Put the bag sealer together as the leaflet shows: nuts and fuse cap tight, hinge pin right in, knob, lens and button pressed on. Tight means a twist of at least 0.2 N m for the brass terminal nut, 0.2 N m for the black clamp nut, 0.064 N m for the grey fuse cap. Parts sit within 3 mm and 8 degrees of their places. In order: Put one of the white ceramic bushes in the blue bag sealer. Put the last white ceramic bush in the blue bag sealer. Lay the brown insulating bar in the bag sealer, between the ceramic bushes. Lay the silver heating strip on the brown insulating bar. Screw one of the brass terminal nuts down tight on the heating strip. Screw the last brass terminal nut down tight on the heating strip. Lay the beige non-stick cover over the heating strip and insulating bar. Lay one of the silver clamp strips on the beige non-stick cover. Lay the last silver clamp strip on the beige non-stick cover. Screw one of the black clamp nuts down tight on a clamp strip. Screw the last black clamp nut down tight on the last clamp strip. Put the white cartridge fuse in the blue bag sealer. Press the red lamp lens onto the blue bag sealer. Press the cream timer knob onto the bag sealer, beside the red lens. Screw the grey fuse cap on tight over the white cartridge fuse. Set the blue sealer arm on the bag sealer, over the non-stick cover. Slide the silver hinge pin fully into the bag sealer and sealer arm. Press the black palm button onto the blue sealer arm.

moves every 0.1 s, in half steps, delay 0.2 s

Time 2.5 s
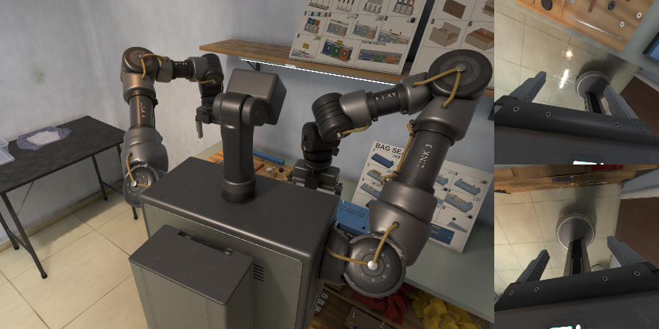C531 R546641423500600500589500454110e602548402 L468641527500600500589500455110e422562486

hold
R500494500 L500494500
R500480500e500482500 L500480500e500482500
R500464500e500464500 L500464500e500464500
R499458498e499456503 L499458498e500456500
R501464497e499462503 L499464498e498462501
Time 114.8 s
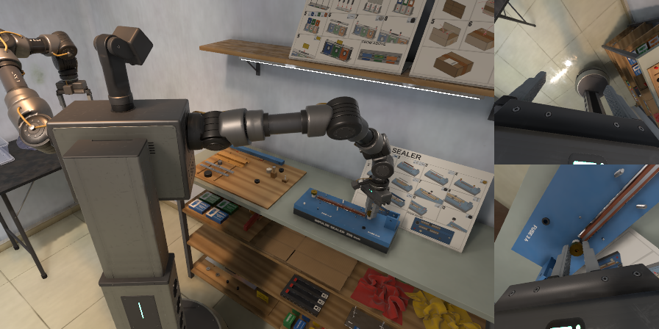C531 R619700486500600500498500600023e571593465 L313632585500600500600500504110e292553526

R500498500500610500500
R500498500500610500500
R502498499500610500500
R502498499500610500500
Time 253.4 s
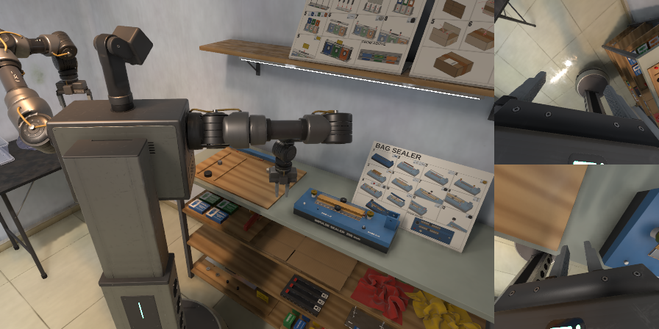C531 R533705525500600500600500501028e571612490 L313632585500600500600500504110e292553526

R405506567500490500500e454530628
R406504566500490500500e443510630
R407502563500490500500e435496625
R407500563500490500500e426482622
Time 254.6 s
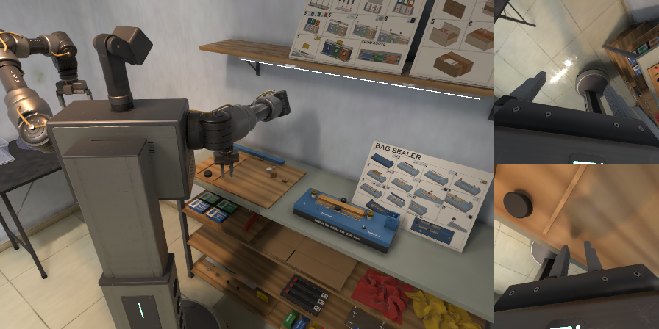C531 R472707567501600499597500525028e523614557 L313632585500600500600500504110e292553526

R406498566500488500500e403494540
R406500566503488501500e401494534
R408500565503490501500e395498528
R416498558500492500500
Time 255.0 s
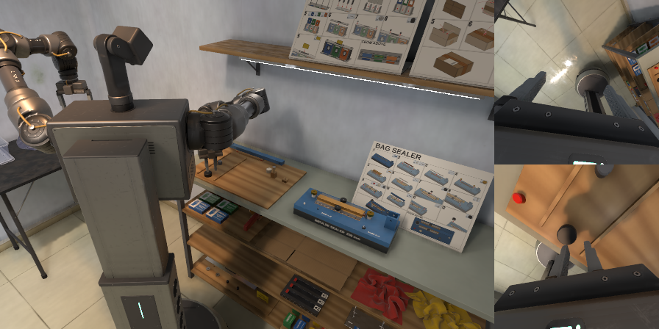C531 R452707581500600499595500533028e502614565 L313632585500600500600500504110e293554526

R427500549500492500500
R447502536503494501500
R466500525503496501500
R482500513
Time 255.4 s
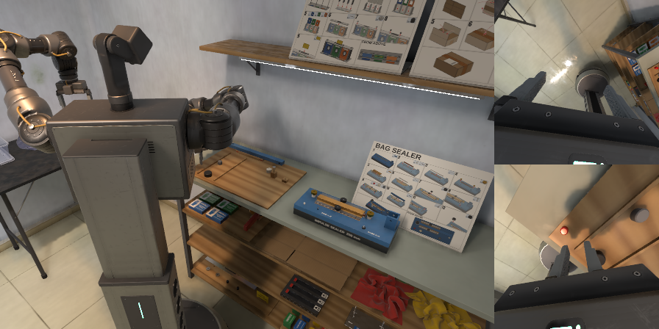C531 R435707593500600499592500539028e483614568 L313632585500600500600500504110e292553526

hold
hold
hold
hold
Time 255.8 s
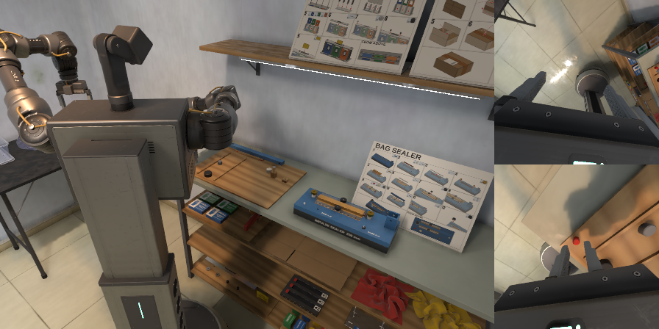C531 R432707595500600500592500540028e480614569 L313632585500600500600500504110e292553526

hold
R500508500
R499518498500498500500
R499530498
R500534500
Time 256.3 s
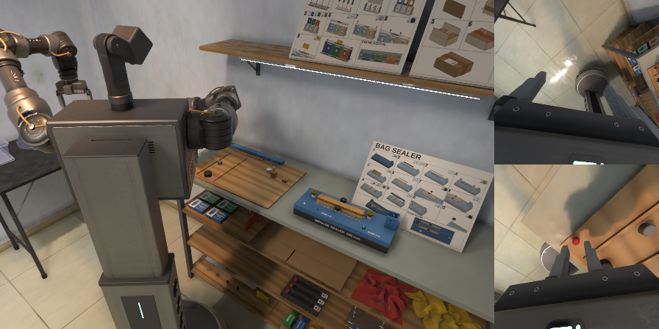C531 R432709595500600500592500540028e480615569 L313632585500600500600500504110e292553526

R500528500
R500518500
hold
R499502498
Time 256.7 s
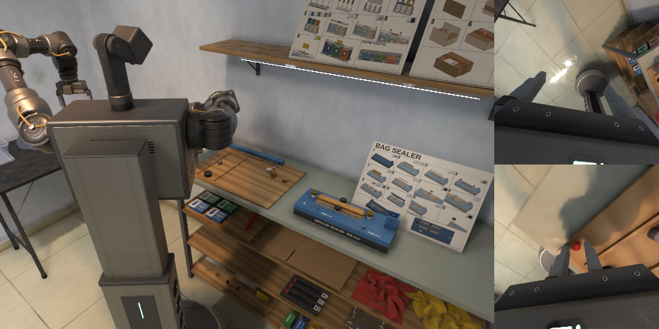C531 R432715595500600500591500541028e479619568 L313632585500600500600500504110e292553526

R499500498500500500479
hold
hold
hold
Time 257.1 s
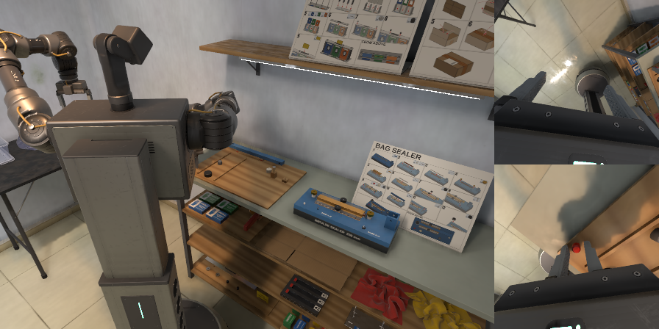C531 R431715595500600500591500540028e479620568 L313632585500600500600500504110e292553526

hold
hold
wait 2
R503484498
R510470494
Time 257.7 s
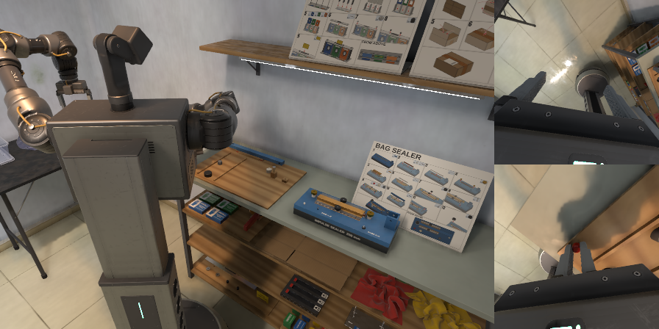C531 R431715595500600500591500540014e479620568 L313632585500600500600500504110e292553526

R537466476e549472501
R566472455e586474495
R589482442e607484487
R596494435e609492479
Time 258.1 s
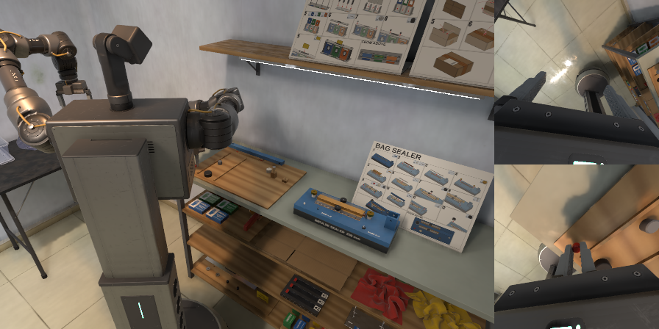C531 R438709590500600501591499540014e489615568 L312632585500600500600500504110e292553526

R596498435
R596502435
R593500437
R594500434
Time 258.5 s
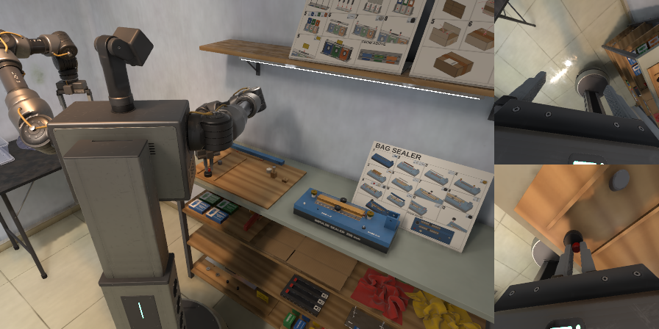C531 R459708576500600501591500540014e512614562 L313632585500600500600500504110e293554526

R595500433
R595500436e589496442
R593500437e587492436
R593500437e587494427
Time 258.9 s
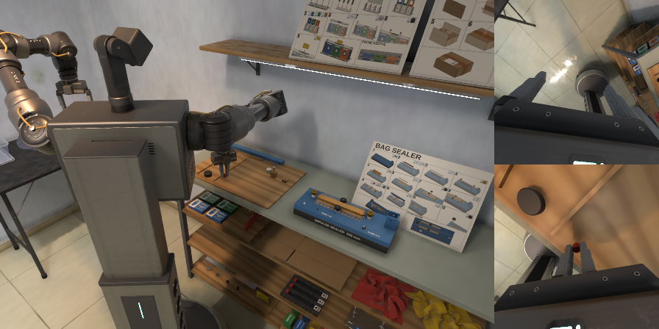C531 R479708563500600500591500540014e533614551 L313632585500600500600500504110e292553526

R595502436e588494417
R595500436
R594500434
R593500437
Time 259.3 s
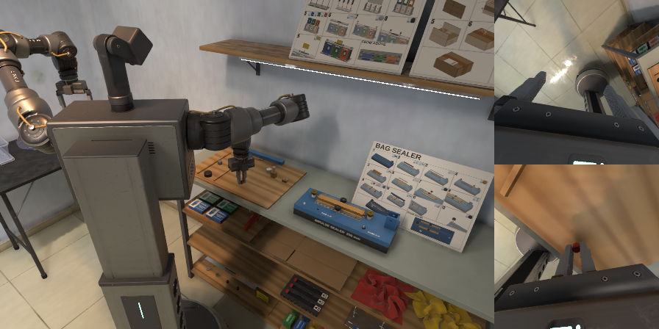C531 R500708549500600500591500541014e551612533 L313632585500600500600500504110e292553526

R595500436
R595498436
R593494437
R591490438
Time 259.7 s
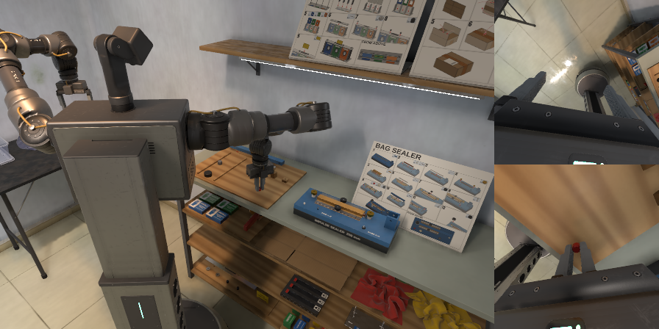C531 R520708535500600500591500540014e566611507 L313632585500600500600500504110e292553526

R591482438
R591474438
R589470439
R586472441
